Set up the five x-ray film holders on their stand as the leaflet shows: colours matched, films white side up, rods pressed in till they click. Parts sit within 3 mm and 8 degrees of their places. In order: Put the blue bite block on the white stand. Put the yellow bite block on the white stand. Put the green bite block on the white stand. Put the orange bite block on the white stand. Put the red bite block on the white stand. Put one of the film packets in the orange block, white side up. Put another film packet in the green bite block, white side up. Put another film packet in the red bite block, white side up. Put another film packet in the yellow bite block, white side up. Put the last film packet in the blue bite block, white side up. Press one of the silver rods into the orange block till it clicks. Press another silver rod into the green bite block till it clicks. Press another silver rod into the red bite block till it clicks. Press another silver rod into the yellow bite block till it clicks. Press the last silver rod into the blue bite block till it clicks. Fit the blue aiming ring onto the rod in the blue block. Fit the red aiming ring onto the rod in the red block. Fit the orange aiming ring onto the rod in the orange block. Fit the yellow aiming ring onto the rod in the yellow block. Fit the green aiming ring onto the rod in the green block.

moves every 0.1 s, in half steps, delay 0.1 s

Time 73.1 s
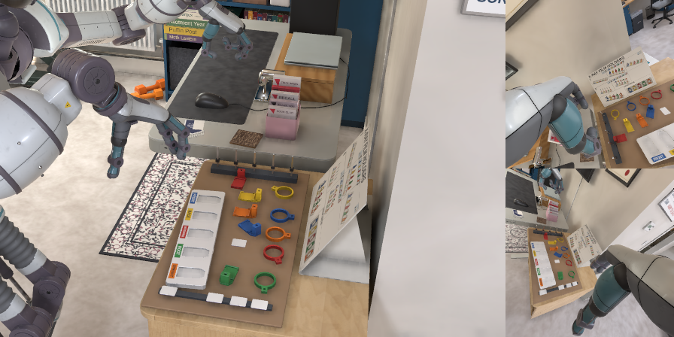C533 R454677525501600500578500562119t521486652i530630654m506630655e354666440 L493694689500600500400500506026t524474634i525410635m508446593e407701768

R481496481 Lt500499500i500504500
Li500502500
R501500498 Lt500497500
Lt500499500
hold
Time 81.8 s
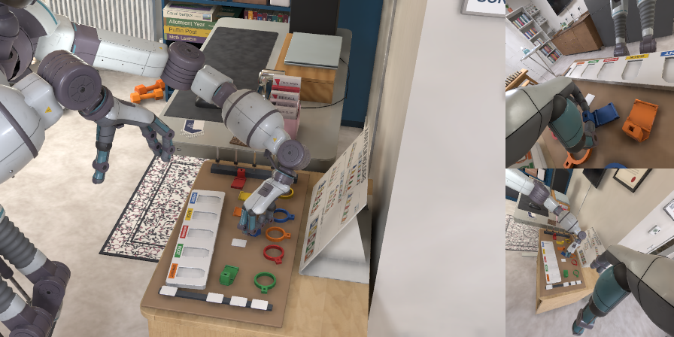C533 R450676522499600500575500566119t521486652i530630654m506630655e349663440 L518801626499600498570502571008t524462634i526422636m508446593e459708707

Lt500503499i500501499
Lt501502498i501503498m500500498
Lt501498497i501505497m501501496
hold
Lt500494498i500505498m500500496
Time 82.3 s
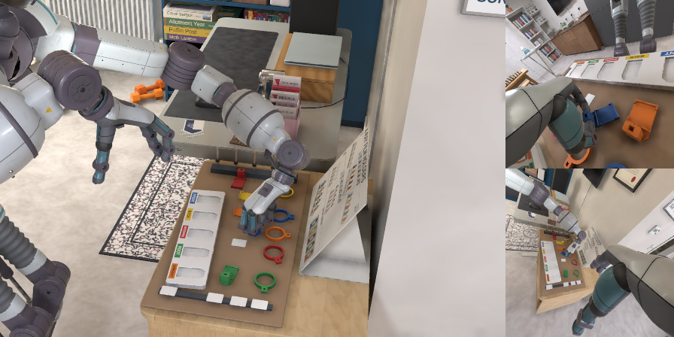C533 R450676522499600500575500566119t521486652i530630654m506630655e349663440 L518801626499600498570502571008t524463632i527423635m509446589e459708707

Lm500500496
Li501506499m500500496
Li501506498m500500496
Lt501494499m500500496
L500488500
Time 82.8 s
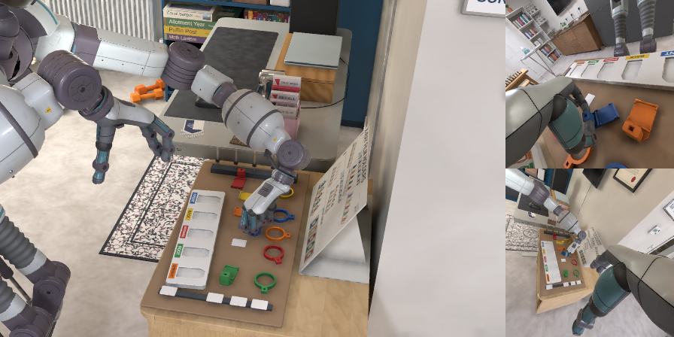C533 R450676522499600500575500566119t521486652i530630654m506630655e349663440 L518801626499600498570502571008t524463633i526423635m509446583e459708707

L500466500m500499497
L491446514501492498500
L473440535499478496500
L452452559500464494500i501506497m500499498
L436470579498454493500
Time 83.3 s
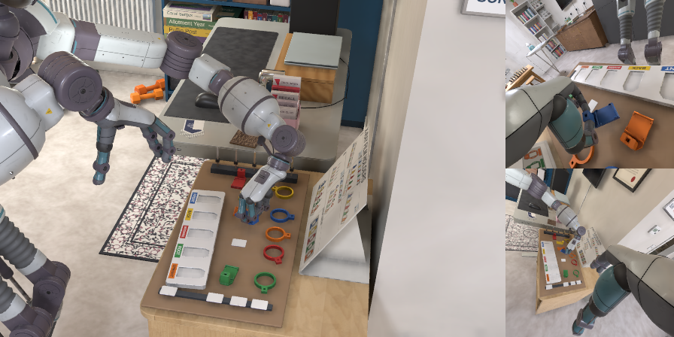C533 R450676521499600501575500566119t521486652i530630654m506630655e348663440 L513790632502600499560499580008t525463633i526423635m509445579e454701723

L428490591499448491500e405470649
L425502592500446489500e395468641
L428506585500448489500e394470622
L433508576501452492500e402474597
L443510565500460494500e417476575
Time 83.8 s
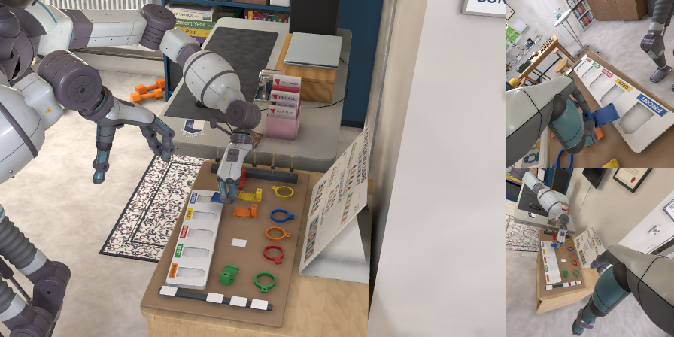C533 R450676522500600501575500566119t521486652i530630654m506630655e348663440 L495789654511599503518495598008t525463633i526423635m509444578e429694756

L455514550501468496500
L470514536501478498500
L484516520
L493514508
L499510502500500500500
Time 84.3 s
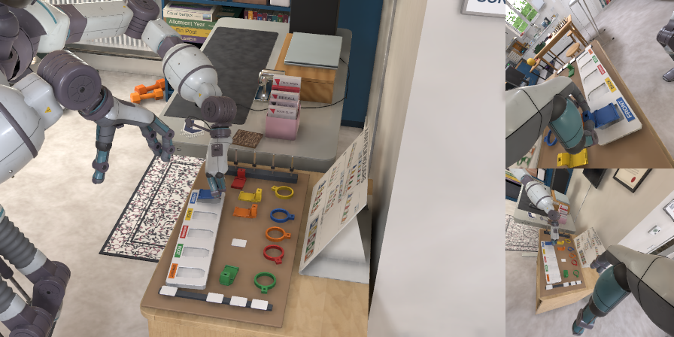C533 R450676522499600500575500566119t521486652i530630654m506630655e348663440 L488793662513599506502494600008t525463633i526423635m509444578e419692763

hold
L499500502
hold
hold
L498508499497498501500
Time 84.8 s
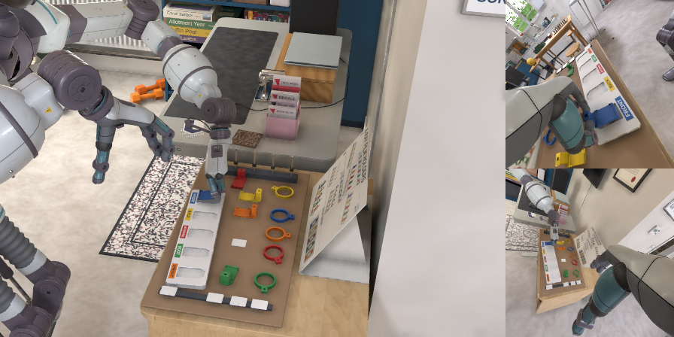C533 R450676522500600500575500566119t521486652i530630654m506630655e349663440 L488793662513599506502494600008t525463633i526423635m509444578e419692763

L498516499
L498516499497498501500
L501508498
L499502497
L497502497499500502500
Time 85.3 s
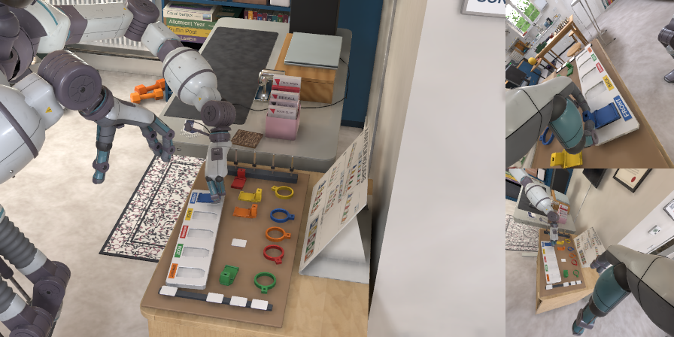C533 R450676522499600500575500566119t521486652i530630654m506630655e349663440 L488796662512599504500496600008t525463633i526423635m509444578e419693763

L497504497495500507500
L500506500492500510500
L503510503489500513500
L503512503489500513500
L504512501492500512500
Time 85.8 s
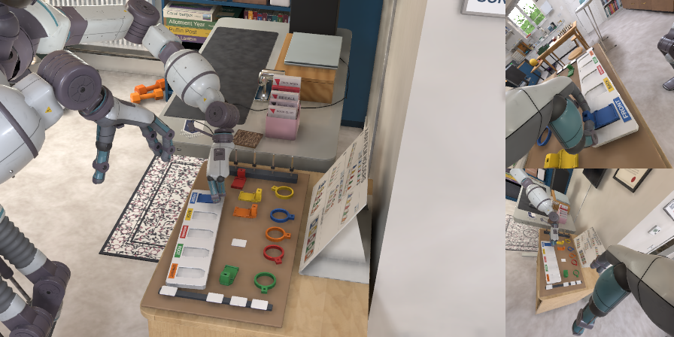C533 R450676522499600500575500566119t521486652i530630654m506630655e349663440 L488797662503600498500502600008t524463633i526423635m509444578e419696762

L504510501493500508500t500496499i501505498
Lt500499500i500502500
Lt500501500i500499500
L500502500
Li500499500
Lt500501500i500499500
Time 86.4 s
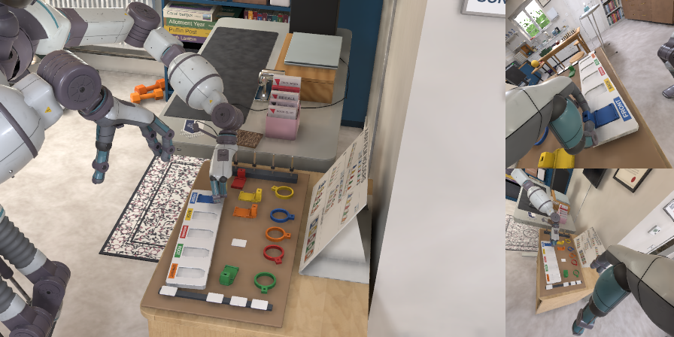C533 R450676522499600500575500566119t521486652i530630654m506630655e349663440 L488799662499600494500506600011t524464633i526422635m509444578e419698761

Lt500504501i499496500
Lt500505500i499495500
Lm500500501
Lt500499500m500501506
Lm500500507
Lm500500507
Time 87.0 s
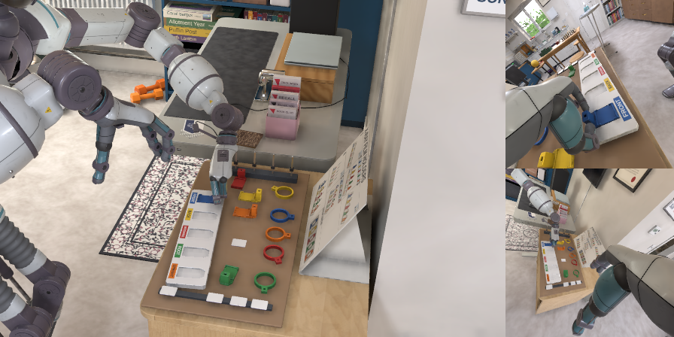C533 R450676522499600500575500566119t521486652i530630654m506630655e349663440 L488799662499600494500506600016t524468633i526417635m509445582e419698761

Lm500500507
Lm500501506
Lm500501505
L500496500
L502476501
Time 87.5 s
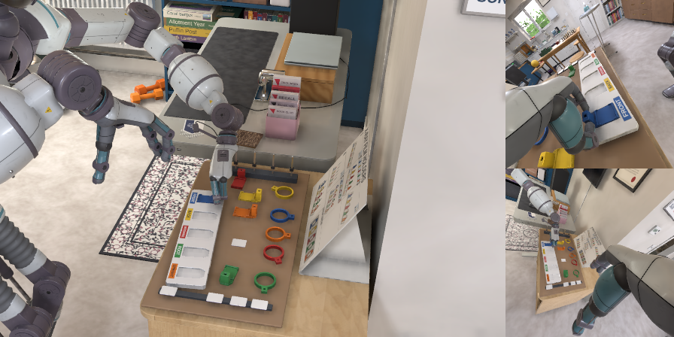C533 R450676522499600500575500566119t521486652i530630654m506630655e349663440 L488799662500600494500506600015t524467633i526417635m509446592e419698761

L512456502500502500500t500501500i500499500
L547450510502504501500
L583462517502506501500e543490473
L612484520503508499500
L620498521503510499500
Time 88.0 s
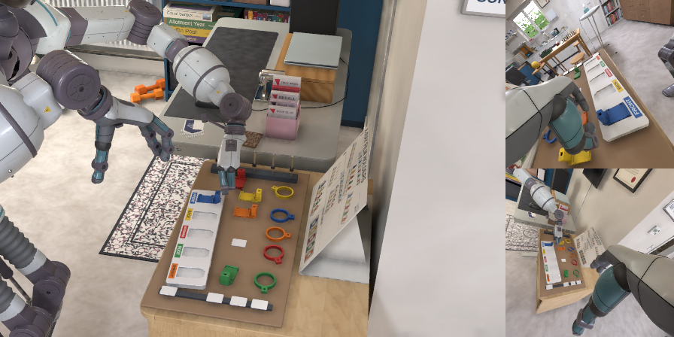C533 R450676522500600500575500566119t521486652i530630654m506630655e349663440 L500789665500600495503505600016t524467633i525416635m509446593e426695757

L608504519504508499500
L590504517503506499500
L566504512503506499500
L545502510
L524500504
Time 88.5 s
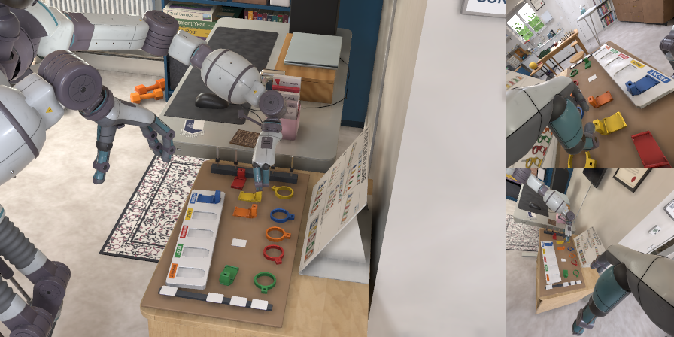C533 R450676522500600500575500566119t521486652i530630654m506630655e349663440 L523790669499600496510504599016t524468633i525416635m509446593e438699745

hold
hold
L499500502501500498500
hold
L497504501
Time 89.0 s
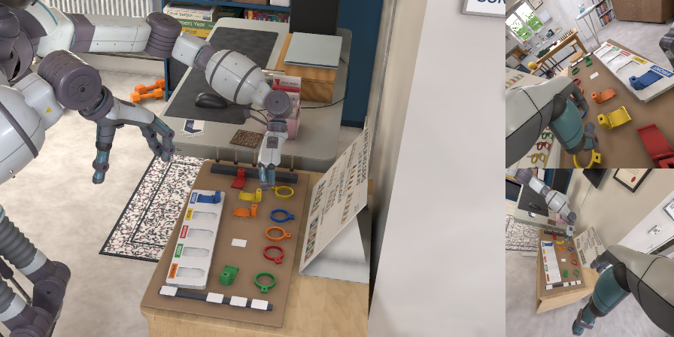C533 R450676522500600500575500566119t521486652i530630654m506630655e349663440 L525790670500600497511503599016t524468633i525416635m509446593e439699745

L487514502
L476526502
L476538502503500499500
L482544502
L491542501
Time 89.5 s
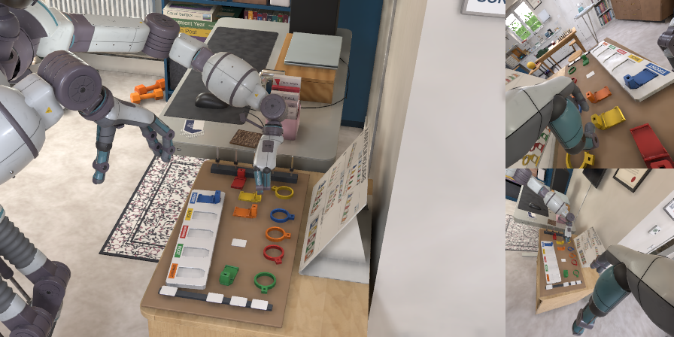C533 R450676522499600500575500566119t521486652i530630654m506630655e349663440 L521796670501600498511502599016t524468633i525416635m509446593e437702746

L497532501
L502514501
L500506500
hold
Lt500497500i500504500
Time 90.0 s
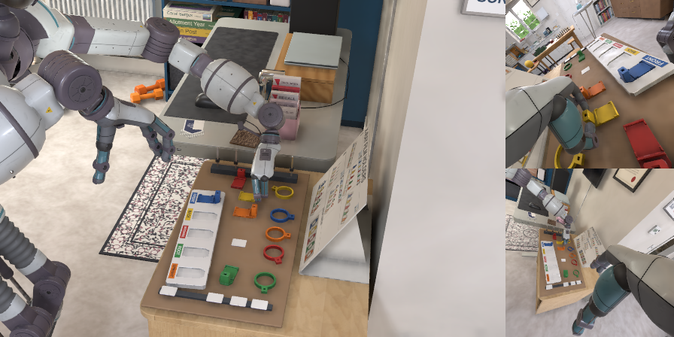C533 R450676522499600500575500566119t521486652i530630654m506630655e349663440 L520802670501600498511502599016t524468633i525416635m509446593e437704745

Lt500493500i501507500
Lt500490500
Lt500492500i500505500
Lt500504499i500502499
Lt501502498i501505497m500500498
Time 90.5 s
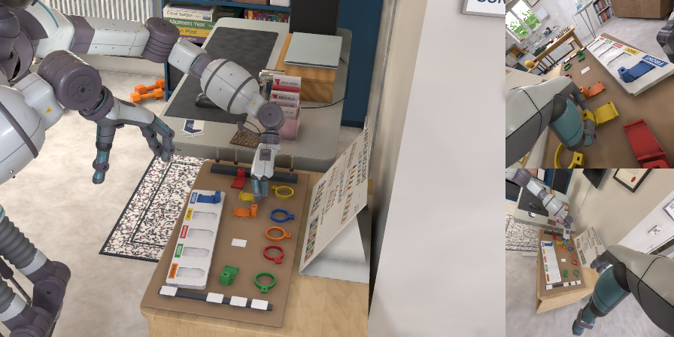C533 R450676522499600500575500566119t521486652i530630654m506630655e349663440 L520801670501600498511502599007t524461634i526421636m509446593e437704745

Lt501499497i501507496m500501496
Lt501496498i501505498
Lt501494498i501505498m500500496
Lm500500496
Lm500500496
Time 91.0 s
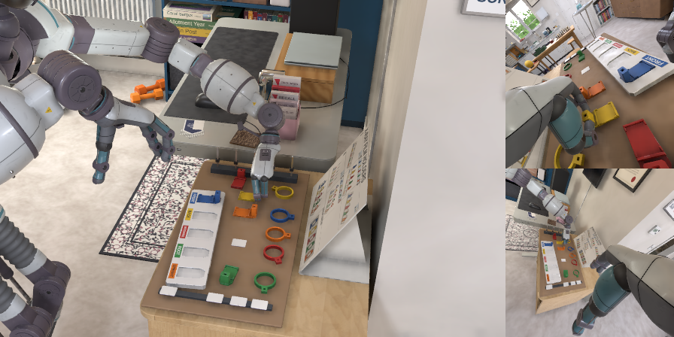C533 R450676522499600500575500566119t521486652i530630654m506630655e349663440 L520802670501600498511502599008t525463632i527423635m509446587e437704745

Lm500500496
Lt500495499i501506498m500500496
L500486500
L500464500m500499497
L488440492501500498500e493462521
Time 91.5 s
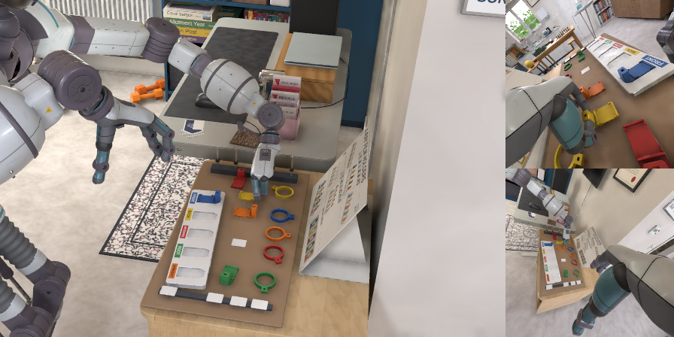C533 R450676522499600500575500566119t521486652i530630654m506630655e349663440 L520800670501600498511502599008t524463633i527424635m509446582e436702746

L467428474501498496500
L443438452505496493500m500498498
L418468433505494493500
L407492421505494491500
L407500421505494491500
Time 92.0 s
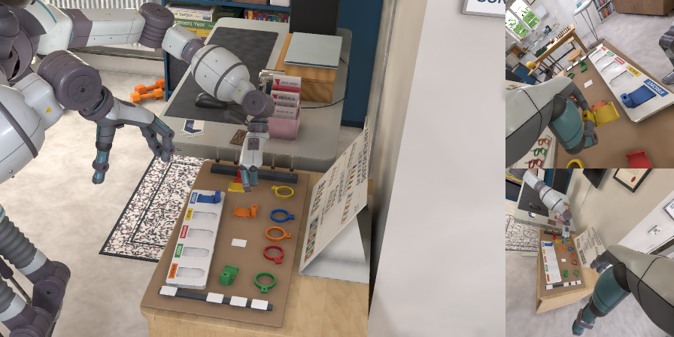C533 R450676522499600501575500566119t521486652i530630654m506630655e348663440 L507787659506600502507498600009t524463633i527424635m509444578e431693754

L413500427505494491500
L423502437503496492500
L439510449502496494500e505496498
L458526464
L478530479
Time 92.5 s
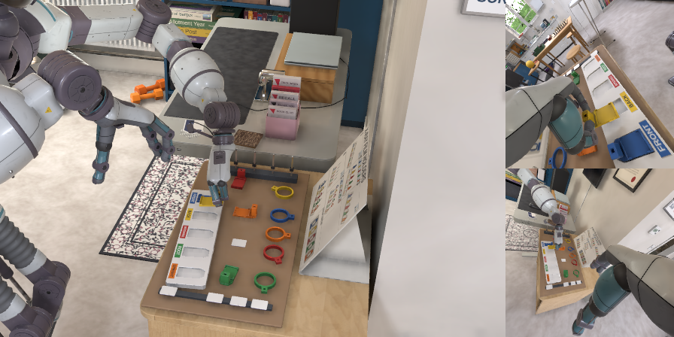C533 R450676522499600500575500566119t521486652i530630654m506630655e349663440 L488789643513599507502493600009t524463633i527424635m509444578e431692755

L490528492500500500500
L498518499
hold
L500500500
hold
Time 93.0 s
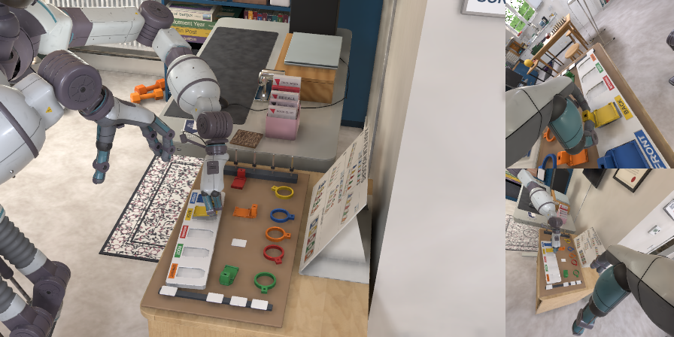C533 R450676522500600500575500566119t521486652i530630654m506630655e349663440 L486794642513599507502493600009t524463633i527424635m509444578e431694754

hold
L501508498497498501500
L501516498
L500516500497498501500
L500508500
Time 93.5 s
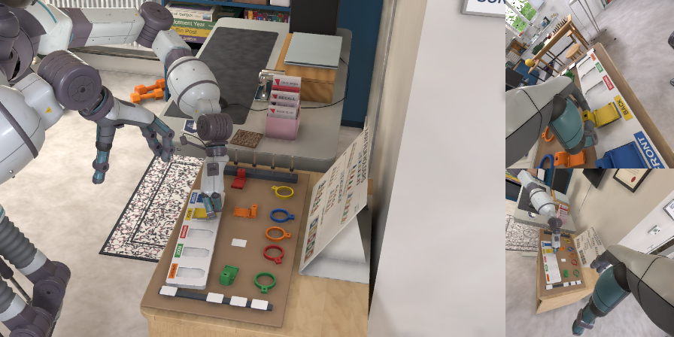C533 R450676522499600500575500566119t521486652i530630654m506630655e349663440 L486796641512599506501494600009t524463633i527424635m509444578e431695753

L497502497
L495500496
L497504497496500505500
L502508501492500512500
L503510503488500515500
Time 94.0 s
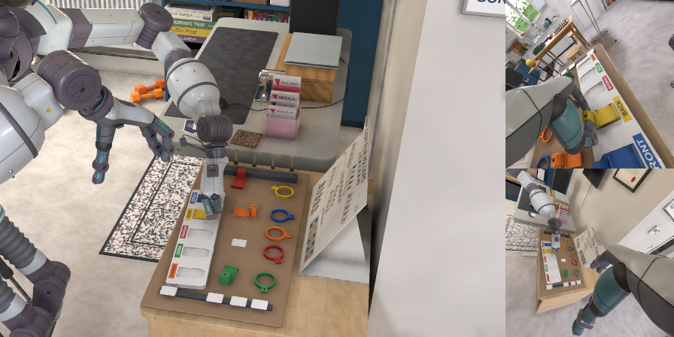C533 R450676522500600500575500566119t521486652i530630654m506630655e349663440 L486797641509600503501497600009t524463633i527424635m509444578e431696753

L503512503489500513500
L503512503490500509500
L504508501493500508500t501496499i501504498e501508496
L504504501t500499500i500501500
Lt500501500i500499500
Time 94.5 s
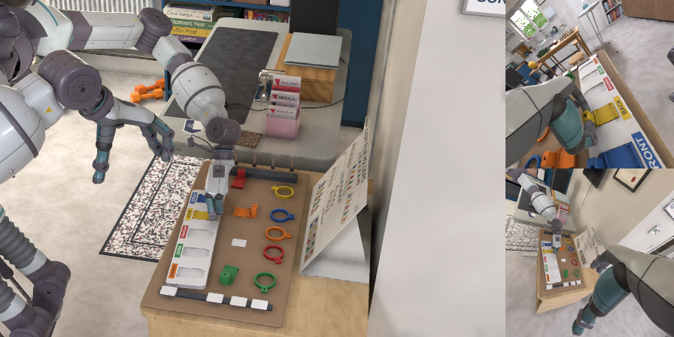C533 R450676522500600500575500566119t521486652i530630654m506630655e349663440 L486799641500600495501505600009t524463633i527424635m509444578e430699753

L500502500
Lt500501500i500499500
Lt500501500i500499500
Lt500504500i500497500
Lt500505501i499496500
Lt500503500i499496500m500501502
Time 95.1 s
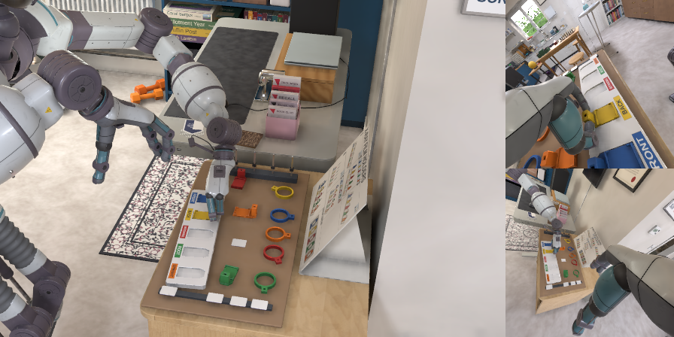C533 R450676522499600500575500566119t521486652i530630654m506630655e349663440 L486799641500600496501504600015t524467633i527420635m509444578e430699753

Lt500499500m500502508
Lm500502509
Lt500498500m500501509
Lm500500506
Lm500500504
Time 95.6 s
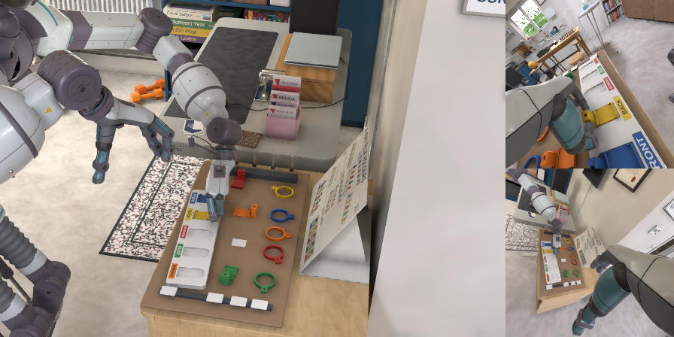C533 R450676522499600500575500566119t521486652i530630654m506630655e349663440 L486799641500600496501504600015t524467633i526417635m509446589e430699753

Lm500499503
L500496500
L500476500
L500452494500504500500t500501500i500499500
L502442475500520500500
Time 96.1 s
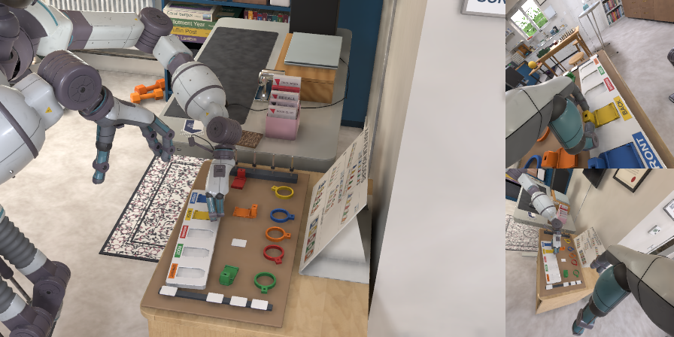C533 R450676522499600500575500566119t521486652i530630654m506630655e349663440 L486796641500600496501504600015t524467633i526417635m509445593e430697753

L506450453500540500500
L510472417502562501500
L516494389502578501500
L517504373502586501500e613526341
L515506372502588501500e605518327
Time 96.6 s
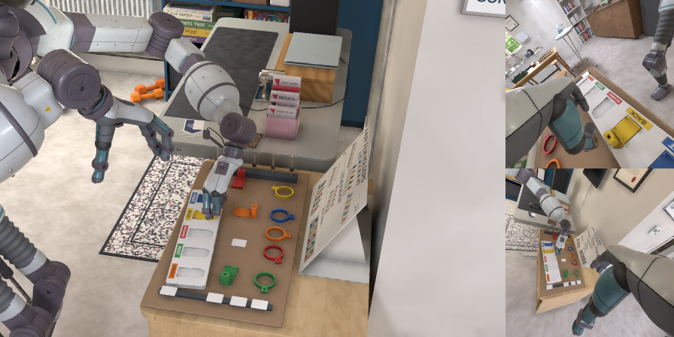C533 R450676522499600500575500566119t521486652i530630654m506630655e349663440 L488788623499600496547504588016t524468633i526416635m509445593e449701731

L512502375503586499500e589522319
L509508378503582499500e571526315
L512506381503580499500
L511506383503580499500
L513506386503578499500
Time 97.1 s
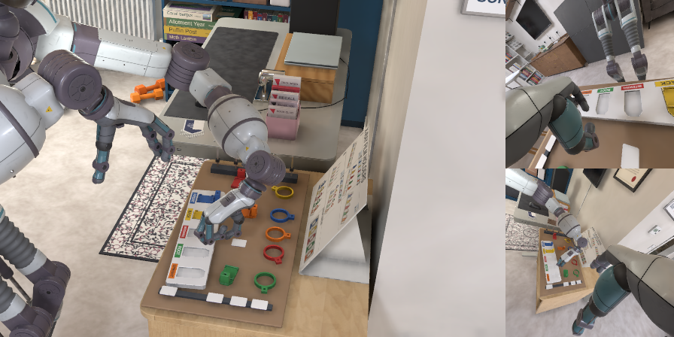C533 R450676522499600500575501566119t521486652i530630654m506630655e349663440 L492789593497600497594504533016t524468633i526416635m509445593e467705684

L509506395503572499500
L508504410503560497500
L505502432501546496500
L504502457501532496500
L503500480
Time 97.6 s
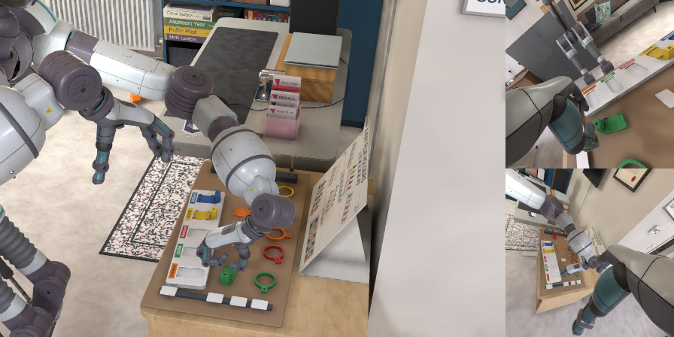C533 R450676521499600500575500566119t521486652i530630654m506630655e349663440 L494791570496600499598504481016t524468633i526416635m509445593e468704649

hold
hold
hold
L502512511
L505526523501498498500
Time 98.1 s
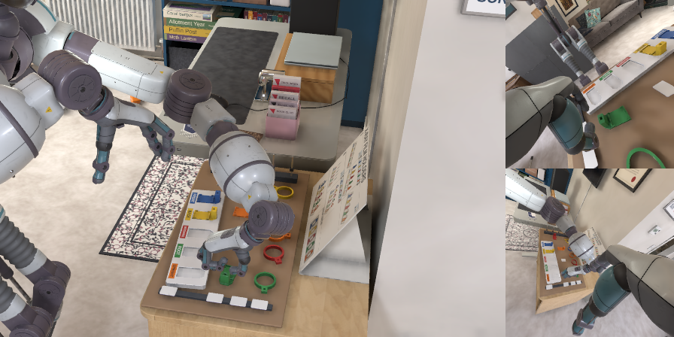C533 R450676522499600500575500566119t521486652i530630654m506630655e349663440 L494791569497600500597503477016t524468633i526416635m509445593e468704648

L506540525
L504544518501498498500
L501540509
L501530503
L500516500
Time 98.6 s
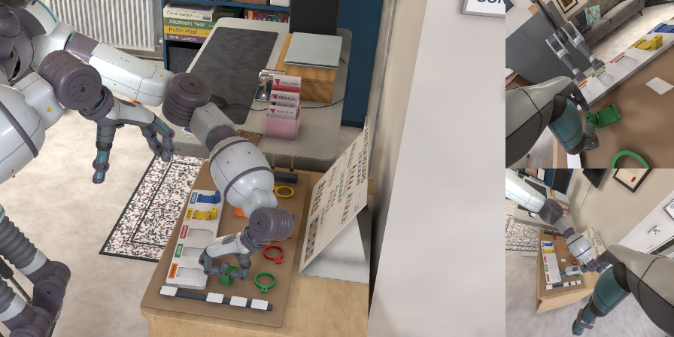C533 R450676522499600500575500566119t521486652i530630654m506630655e349663440 L495800574498600500598502479016t524468633i526416635m509445593e466708649

hold
hold
Lt500497500i500504500
Lt500493500i500507500
Lt500490500i501506500
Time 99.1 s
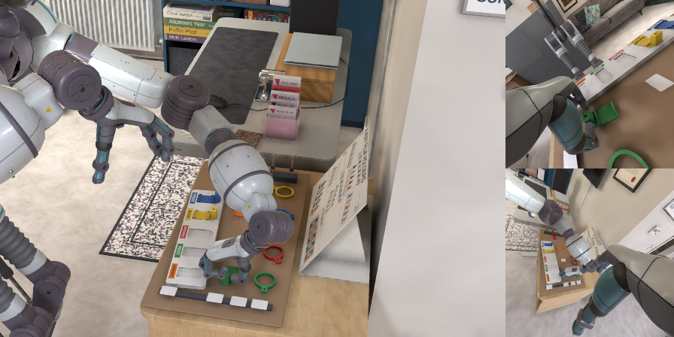C533 R450676522499600500575500566119t521486652i530630654m506630655e349663440 L495802574499600501598501479014t524466633i526418635m509445593e466709649

Lt500492500i500505500
Lt500503500i500502499
Lt501502498i501505497m500501497
Lt501499497i501507496m500501496
Lt501496498i501505498m500501496
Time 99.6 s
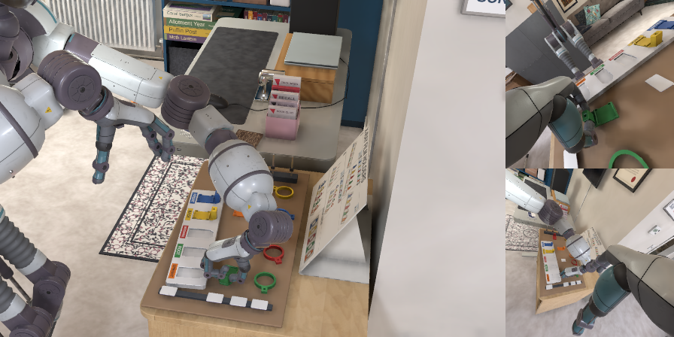C533 R450676522499600500575500566119t521486652i530630654m506630655e349663440 L495801574499600501598501478009t524464633i526423635m509446591e466709649

Lt501494498i501506498m500500496
Lm500500496
Li501506498m500500496
Lm500500496
hold
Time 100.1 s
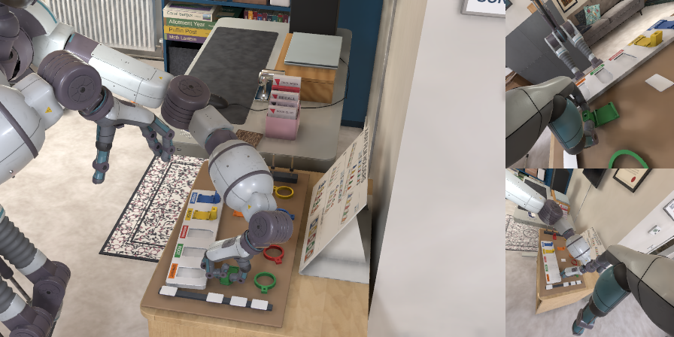C533 R450676522499600500575500566119t521486652i530630654m506630655e349663440 L495802574499600501598501479008t525463632i526424635m509446585e466709649

L500488500m500500496
L500466500
L499452504498490499500
L494456511498476499500t500495499m500498498
L490466522496456499500
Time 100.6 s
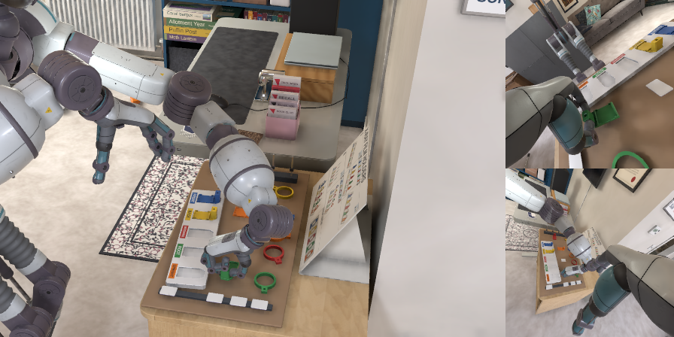C533 R450676521500600501575500566119t521486652i530630654m506630655e349663440 L495795574499600500599501483008t525463632i526424635m509446580e468705656

L487474531494436498500
L482480540493422495500
L478488545493414495500
L476494549493410495500e474500658
L476498549496410494500e466494651
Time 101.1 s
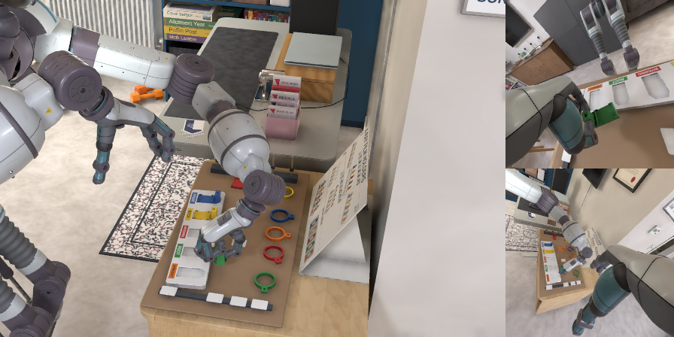C533 R450676522500600501575500566119t521486652i530630654m506630655e348663440 L491790583505600498590496543009t524463633i526424635m509444579e466705690

L475500546496412494500e460490639
L477504543496416492500
L479506541498420493500
L479506537498426493500
L481506531498434495500e463508570
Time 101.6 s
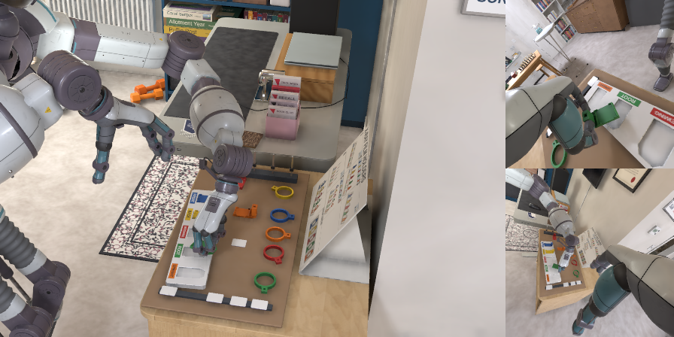C533 R450676522500600501575500566119t521486652i530630654m506630655e348663440 L485790594511599504536492593009t524463633i526424635m509444579e457700718

L486508523497448497500e461532552
L490512516499464497500
L497512509499482497500
L496516505501494498500
L499512504
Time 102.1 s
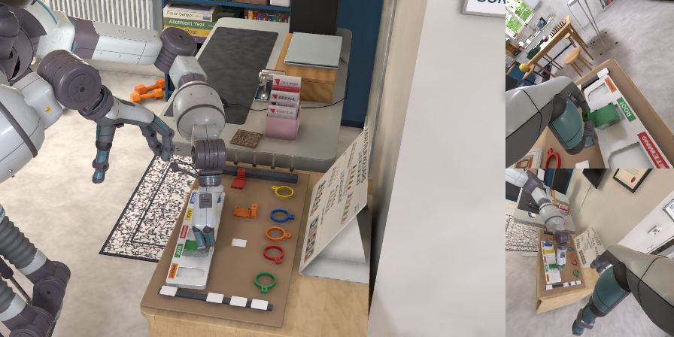C533 R450676522500600500575500566119t521486652i530630654m506630655e349663440 L482793599511599507503492600009t524463633i526424635m509444579e451705726

hold
hold
hold
L500508500497498503500
L499514502494496504500
L499516502495498502500
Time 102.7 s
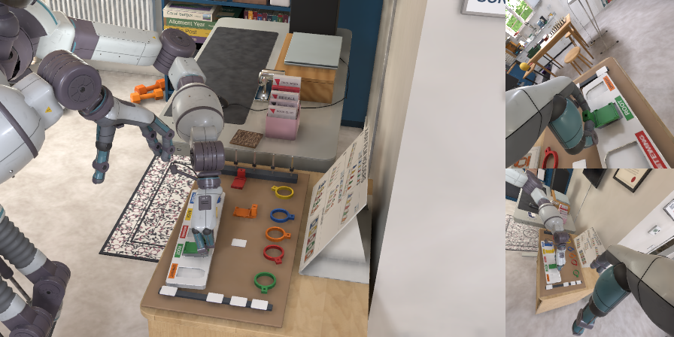C533 R450676522500600500575500566119t521486652i530630654m506630655e349663440 L482795599510599507502493600009t524463633i526424635m509444579e450707726

hold
L497504497
L495502496499500502500
L496504499496500505500
L500506500492500510500
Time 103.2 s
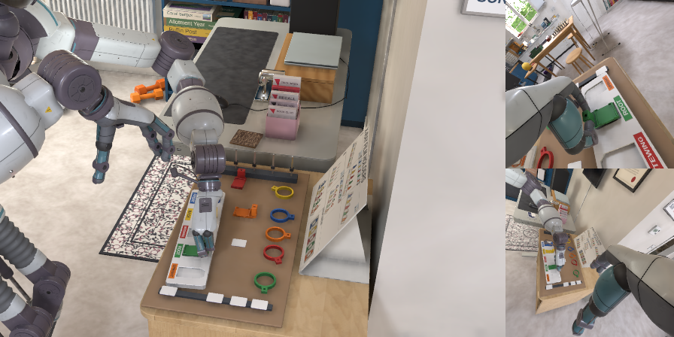C533 R450676522499600500575500566119t521486652i530630654m506630655e349663440 L482796599509599505501495600009t524463633i526424635m509444579e449708727

L503510503491500514500
L505512504489500513500
L506510502490500511500e494508504
L503508503493500508500t501496499i501505498
L504504501t500499499i500502499
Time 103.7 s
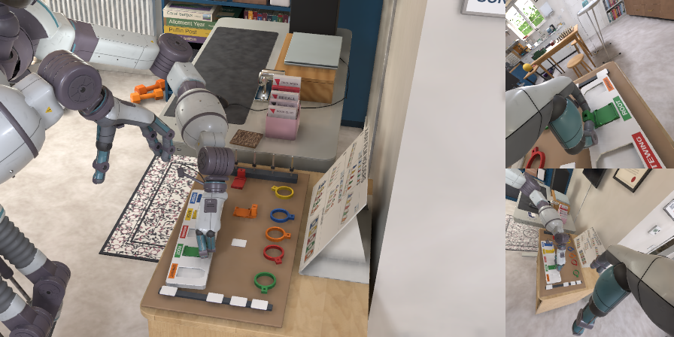C533 R450676522499600500575500566119t521486652i530630654m506630655e349663440 L482799599499600497501503600009t524463633i526424635m509444579e448710728

Lt500501500i500499500
hold
Lt500501500i500499500
Lt500501500i500499500
Lt500504500i500497500
Lt500505501i500496500
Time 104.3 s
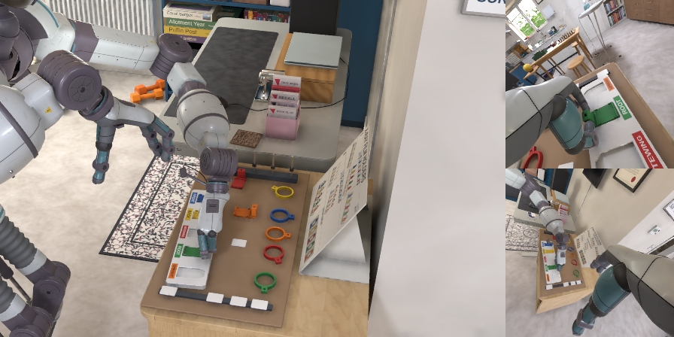C533 R450676522499600500575500566119t521486652i530630654m506630655e349663440 L482799600498600496501504600013t524466633i526421636m509444579e448711728

Lt500503500m500501502
Lt500499500i499497500m500501507
Lm500500507
Lm500500508
Lm500500507
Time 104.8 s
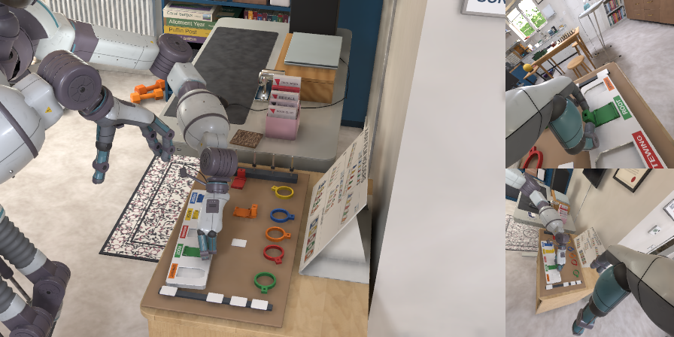C533 R450676522499600500575500566119t521486652i530630654m506630655e349663440 L482799600498600496501504600016t524467633i525416636m509445587e448711728

Lm500501506
hold
L500496500
L500478500
L501456503t500501500
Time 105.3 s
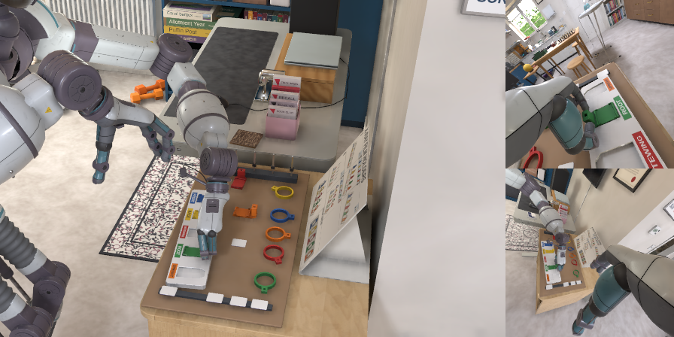C533 R450676522499600500575500566119t521486652i530630654m506630655e349663440 L482798599498600496501504600015t524467633i525416636m509446593e448710728

L513434517
L527428537500502500500
L551446565500504500500
L565478586502506501500e484478535
L574498596e481488529
